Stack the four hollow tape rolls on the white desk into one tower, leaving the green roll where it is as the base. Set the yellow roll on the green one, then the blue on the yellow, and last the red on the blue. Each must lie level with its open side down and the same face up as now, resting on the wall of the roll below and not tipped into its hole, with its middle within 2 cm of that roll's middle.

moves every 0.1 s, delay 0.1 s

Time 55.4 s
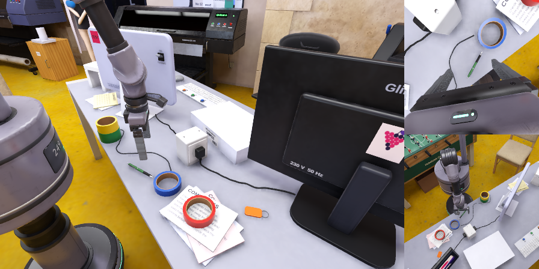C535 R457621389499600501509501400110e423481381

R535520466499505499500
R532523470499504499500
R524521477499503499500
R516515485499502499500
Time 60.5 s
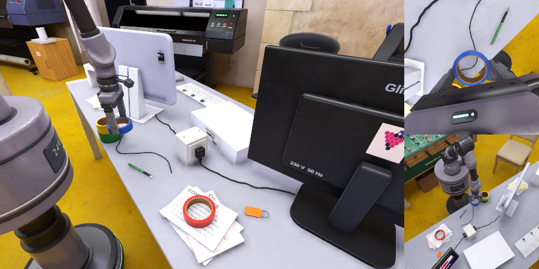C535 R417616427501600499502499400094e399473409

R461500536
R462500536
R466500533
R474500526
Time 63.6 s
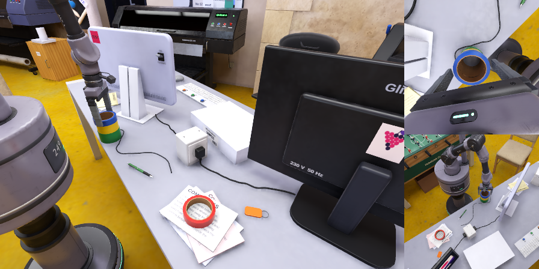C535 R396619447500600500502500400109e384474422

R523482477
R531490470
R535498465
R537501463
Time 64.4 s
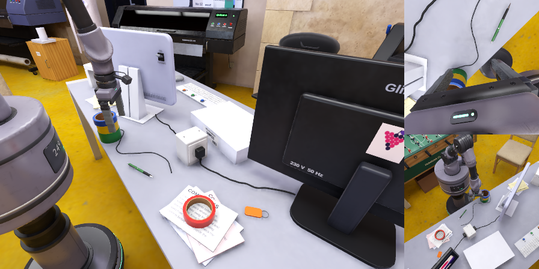C535 R423613420499600501502501400109e403470400

R537501462
R537502463
R537502463
R537501463
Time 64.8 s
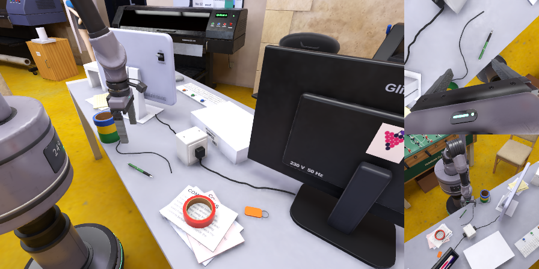C535 R440613404499600501502501400109e412473389

R537501462
R537502462
R537502463
R537501463
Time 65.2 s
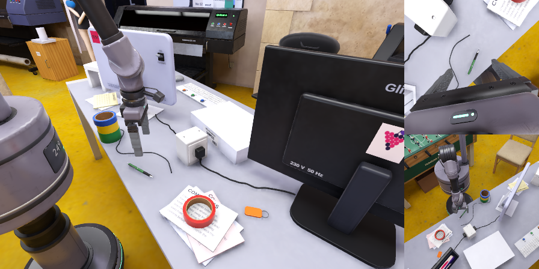C535 R456614388499600501502501400109e419477378

R537501463
R537502463
R537503463
R537506463
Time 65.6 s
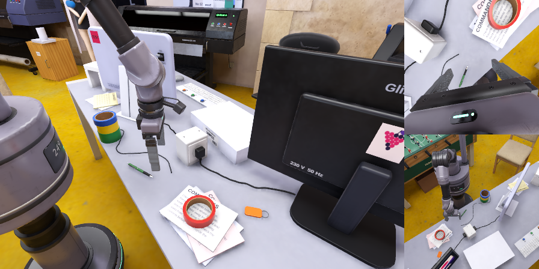C535 R472614371499600501502501400109e426483368

R537509463
R536513464
R535518465
R532522468
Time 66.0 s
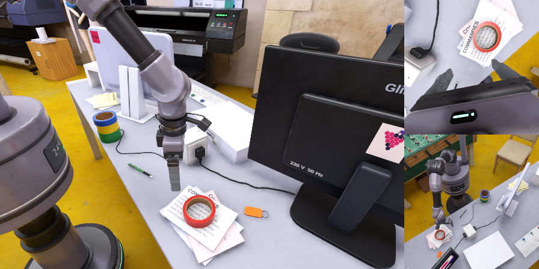C535 R488619355499600501502501400109e433496359

R529523471
R522520478
R514515486
R507508493
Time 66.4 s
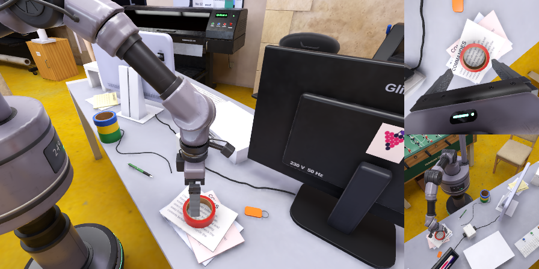C535 R498628345499600501502501400109e438510353

R503503497
hold
hold
R500507500
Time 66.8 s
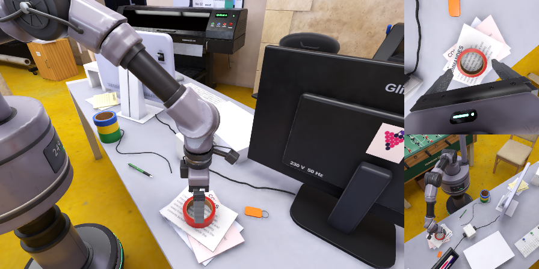C535 R500629343500600500502500400109e438511353

R500514500
R501519500
R500521500
R501517500
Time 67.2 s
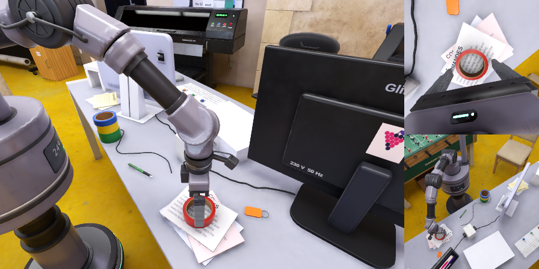C535 R500635343500600500502500400109e440517353

R500513500
R500507500
hold
R500500500
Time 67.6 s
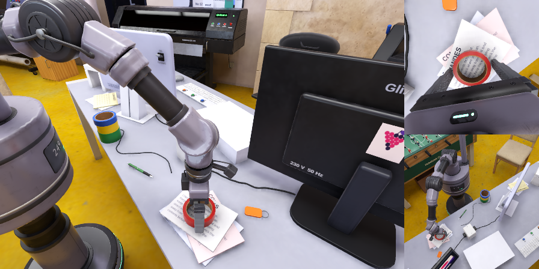C535 R500640343500600500502500400109e440520353

R500500500500500500496
hold
hold
R500500500500500500496
hold
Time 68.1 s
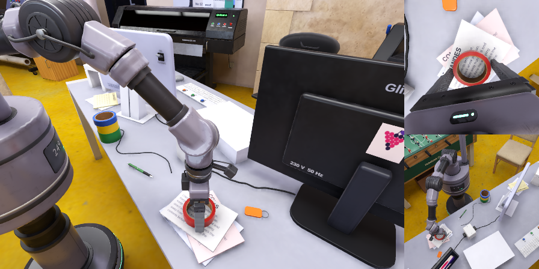C535 R500640343500600500502500400102e440520353

R500500500500500500496
hold
R500500500500500500496
hold
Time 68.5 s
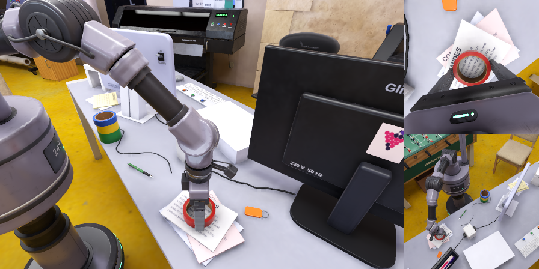C535 R500640343500600500502500400095e440520353

R500500500500500500496
hold
R500500500500500500496
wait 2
R500490500
R500479501
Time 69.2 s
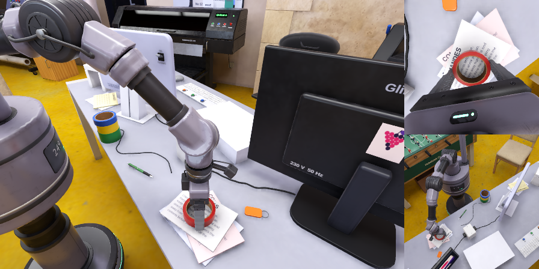C535 R500640343500600500502500400094e440518353

R497467503
R494458506
R488456512
R481459518
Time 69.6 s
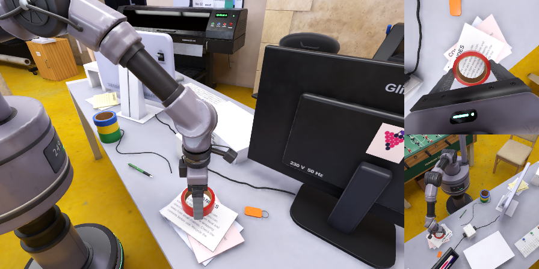C535 R498624345501600500502500400094e436503355

R474467526
R469477531
R465487534
R464494536
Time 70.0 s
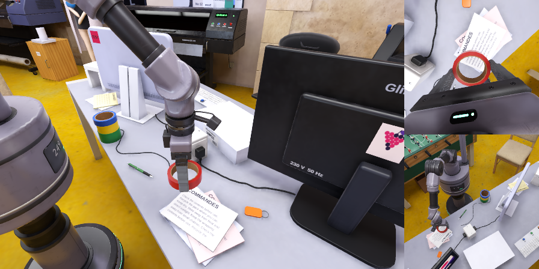C535 R486611357501600500502500400094e428486362

R464497537
R463499537
R463500536
R463501536
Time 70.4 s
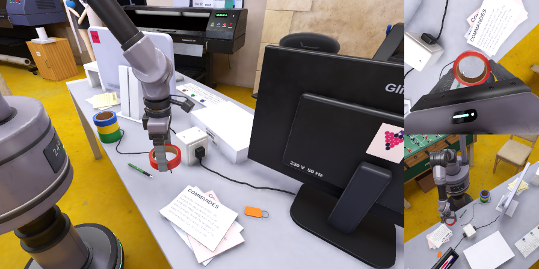C535 R470610373501600500502500400094e421478372

R463500537
R464500537
R464500536
R463500536
